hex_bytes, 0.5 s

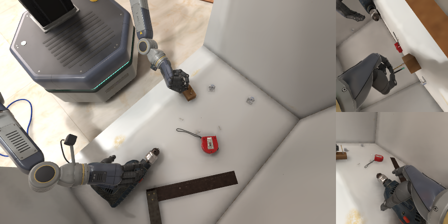R -155 629 38, 32 89 32, 93 -23 -29, 96, tips 15 -12 123, 21 106 124, 4 106 125, -13 107 122, -28 104 102. L 79 645 351, 97 15 -20, 20 -2 98, 0, tips 18 -37 106, 20 -52 108, 7 -45 63, -10 -43 56, -22 -41 51. Camera 828, -2 94 33, 100 2 0

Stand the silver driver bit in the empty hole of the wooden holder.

80080080080080080000080080080080080080080080080080080080080080080083C7FB80F8048017E5FFF800800800800800800800800800800800800800800800
